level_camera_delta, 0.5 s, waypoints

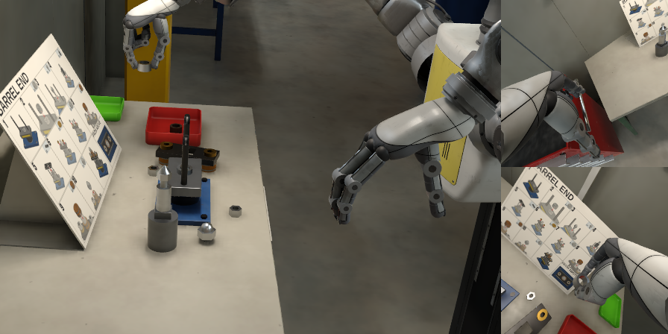R -183 519 1509, 0 100 0, -98 0 -20, 13, tips 15 30 134, 16 69 135, 7 49 68, -11 46 60. L 203 431 796, 0 100 0, 99 0 13, 104, tips 9 10 133, 25 -112 135, 7 -113 135, -11 -113 131. Base. Camera 750, 4 44 90, 100 -8 0

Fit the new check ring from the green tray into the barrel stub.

R566484391500486500487t500514497i502487496m500500500r500500500 L500500500500500500500 B500500500
